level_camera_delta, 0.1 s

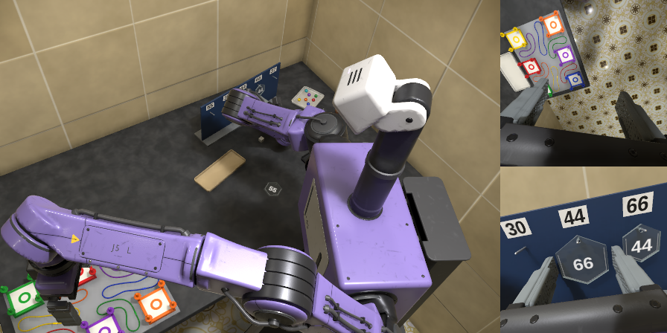R 56 1161 1214, -68 5 73, 74 0 68, 75. L -255 765 317, 0 100 0, 6 0 -100, 94. Base. Camera 2049, 5 78 62, 100 -6 0

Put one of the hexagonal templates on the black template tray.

R500500500500501500460 L500500500 B500500500
